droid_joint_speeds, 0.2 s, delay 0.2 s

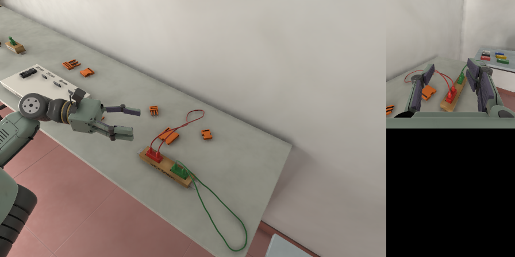R joints -110 55 88 137 49 56 54, 561 -25 171, 35 -93 -7, -94 -35 1, 70. Torso joints 610. Base. Camera 251 -326 627, 61 23 -75, 43 -90 7

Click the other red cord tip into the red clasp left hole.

done
